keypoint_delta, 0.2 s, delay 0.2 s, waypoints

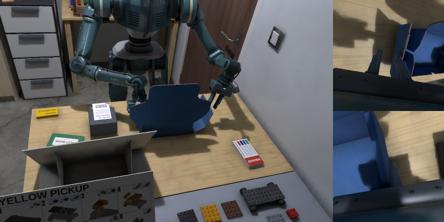R -23 908 920, 7 94 -33, -97 -1 -23, 9. L 323 817 1005, -27 93 -26, -93 -32 -17, 29. Base. Camera 926, 8 66 75, 99 -12 0

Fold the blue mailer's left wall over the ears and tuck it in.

R498513500495498494512498498 L497500496461487493535513507 B500500500
